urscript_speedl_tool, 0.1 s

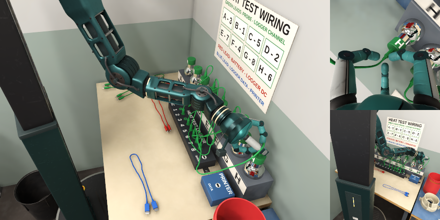R 303 572 485, 78 59 -20, -6 39 92, 22, tips 0 -22 136, 16 9 137, -16 9 137. Base. Camera 797, 1 65 76, 100 -1 0

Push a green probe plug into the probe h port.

speedl(in_tool([-0.008, -0.007, -0.016, 0.00, 0.00, 0.00]), a=5)
rq_move(218)
set_thumb([0.000, 0.012, 0.000])
set_index([0.000, 0.000, 0.000])
set_middle([0.000, 0.000, 0.000])
set_base([0.000, 0.000, 0.00])
